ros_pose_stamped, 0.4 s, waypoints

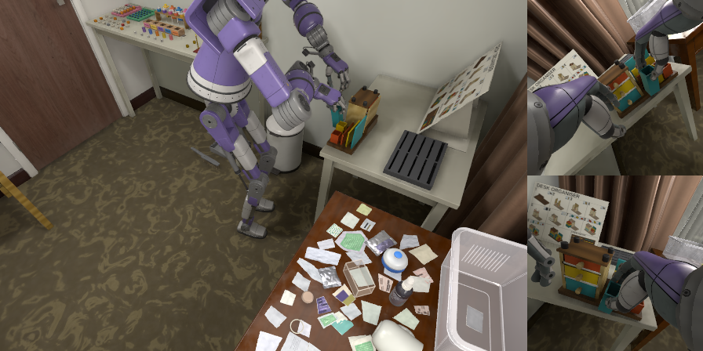R 371 27 860, 33 26 -91, 89 -40 21, 27, tips 16 26 124, 23 68 126, 6 68 125, -10 43 56. L 357 166 875, 16 -8 -98, -85 49 -18, 39, tips 15 -20 124, 24 -74 125, 7 -74 125, -10 -41 66. Base. Camera 373 -1036 1590, -20 65 -74, 97 25 -3
right_pose: {position: {x: 0.3713, y: 0.0269, z: 0.8602}, orientation: {x: -0.809, y: -0.548, z: -0.214, w: 0.017}}
right_gripper: {position: 0.0273}
right_thumb: {thumb_x: 0.0157, thumb_y: 0.0256, thumb_z: 0.1240}
right_index: {index_x: 0.0233, index_y: 0.0678, index_z: 0.1257}
right_middle: {middle_x: 0.0063, middle_y: 0.0679, middle_z: 0.1252}
right_ring: {ring_x: -0.0101, ring_y: 0.0426, ring_z: 0.0559}
left_pose: {position: {x: 0.3568, y: 0.1657, z: 0.8748}, orientation: {x: -0.500, y: 0.861, z: -0.074, w: 0.048}}
left_gripper: {position: 0.0390}
left_thumb: {thumb_x: 0.0152, thumb_y: -0.0197, thumb_z: 0.1244}
left_index: {index_x: 0.0238, index_y: -0.0738, index_z: 0.1253}
left_middle: {middle_x: 0.0066, middle_y: -0.0737, middle_z: 0.1250}
left_ring: {ring_x: -0.0099, ring_y: -0.0406, ring_z: 0.0657}
base: {forward: 0.0000, left: 0.0000, turn_left: 0.000}

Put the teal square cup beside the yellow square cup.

right_pose: {position: {x: 0.3991, y: 0.0162, z: 0.8578}, orientation: {x: -0.809, y: -0.547, z: -0.215, w: 0.019}}
right_gripper: {position: 0.0123}
right_thumb: {thumb_x: 0.0161, thumb_y: 0.0385, thumb_z: 0.1206}
right_index: {index_x: 0.0224, index_y: 0.0601, index_z: 0.1243}
right_middle: {middle_x: 0.0060, middle_y: 0.0623, middle_z: 0.1231}
right_ring: {ring_x: -0.0100, ring_y: 0.0427, ring_z: 0.0559}
left_pose: {position: {x: 0.3566, y: 0.1659, z: 0.8746}, orientation: {x: -0.500, y: 0.861, z: -0.074, w: 0.048}}
left_gripper: {position: 0.0394}
left_thumb: {thumb_x: 0.0153, thumb_y: -0.0196, thumb_z: 0.1244}
left_middle: {middle_x: 0.0065, middle_y: -0.0743, middle_z: 0.1250}
left_ring: {ring_x: -0.0099, ring_y: -0.0406, ring_z: 0.0658}
base: {forward: 0.0001, left: -0.0002, turn_left: 0.000}
